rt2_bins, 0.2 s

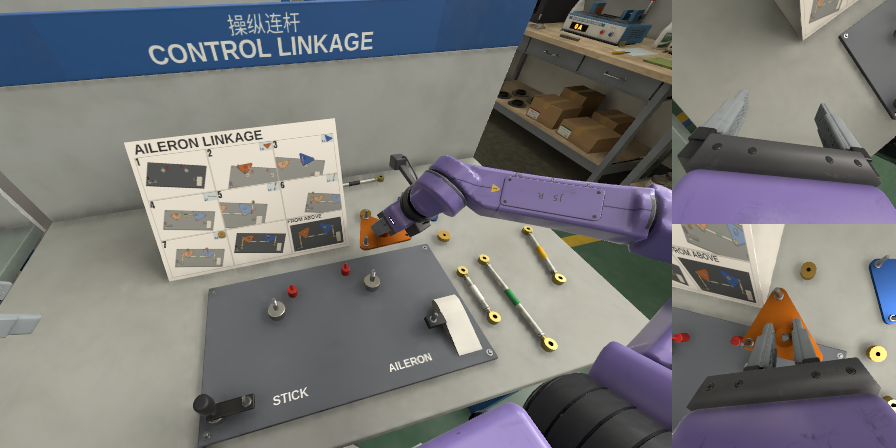R 490 -273 99, 50 15 -85, 30 -95 1, 25. L 492 367 149, 32 -42 -85, -79 -61 0, 94. Base. Head -20 46. Camera 126 -28 543, 65 -24 -72, -34 -94 0

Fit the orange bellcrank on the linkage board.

0 121 155 130 128 129 158 214 128 128 128 128 128 128 0 128 128 128 128 128
